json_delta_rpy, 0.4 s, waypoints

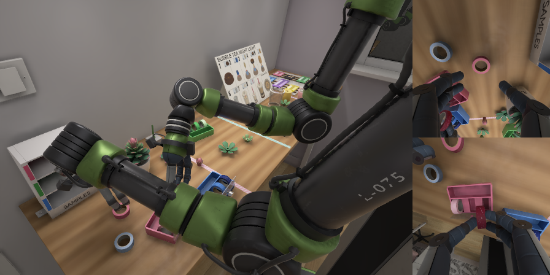R 425 41 902, -10 16 -98, 1 -99 -16, 11, tips 0 -14 145, 12 14 146, -12 14 147. L 576 105 881, -13 -19 -97, 82 -58 0, 62, tips 0 41 146, 12 -39 146, -12 -39 146. Base. Camera 240 413 1354, 24 -78 -58, -95 -32 4

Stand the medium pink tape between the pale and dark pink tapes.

{"right": {"position": {"x": -1.2, "y": -2.5, "z": -36.0}, "rotation": {"roll": -0.1, "pitch": 0.0, "yaw": 0.1}, "grip": 0.00, "thumb": {"thumb_x": 0.0, "thumb_y": 8.8, "thumb_z": -4.0}, "index": {"index_x": 0.0, "index_y": -7.1, "index_z": -2.1}, "middle": {"middle_x": 0.0, "middle_y": -9.0, "middle_z": -3.1}}, "left": {"position": {"x": 0.0, "y": 0.0, "z": -40.0}, "grip": 0.50, "thumb": {"thumb_x": 0.0, "thumb_y": -0.1, "thumb_z": 0.1}, "index": {"index_x": 0.0, "index_y": 0.3, "index_z": 0.0}, "middle": {"middle_x": 0.0, "middle_y": 0.2, "middle_z": 0.0}}, "base": {"forward": -0.3, "left": -0.1, "turn_left": 0.0}}
